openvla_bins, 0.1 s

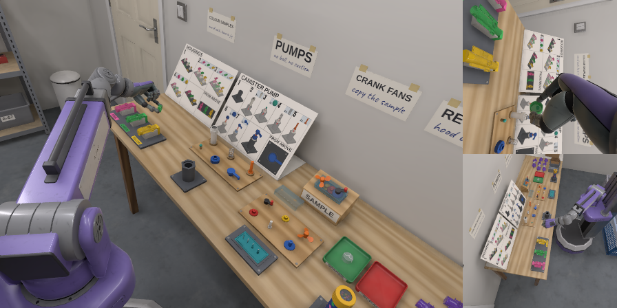R -283 -182 1040, 63 60 49, 9 -69 72, 6, tips 16 28 122, 16 65 123, 7 32 70, -7 29 65, -17 31 57. Base. Camera 745, 10 -77 -63

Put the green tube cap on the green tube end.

109 128 134 123 124 113 0 128 128 128 128 128 128 128 128 128 128 128 128 128 128 128 128 128 128
